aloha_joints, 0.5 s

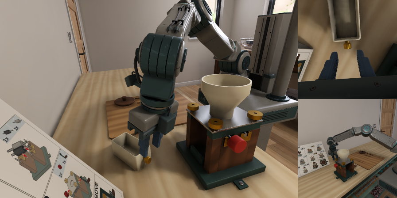R joints -19 55 40 63 -44 77 -63, 596 362 82, 11 -17 -98, -85 -52 0, 34. Torso joints 491. Base. Camera 667 673 342, -22 -90 -39, -96 26 -6
[-0.327, 0.956, 0.697, 1.108, -0.771, 1.351, -1.094, 0.31, 0.491, 0.000, 0.000, 0.000]

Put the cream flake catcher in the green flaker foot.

[-0.313, 1.001, 0.667, 1.159, -0.794, 1.259, -1.070, 0.31, 0.491, 0.000, 0.000, 0.000]
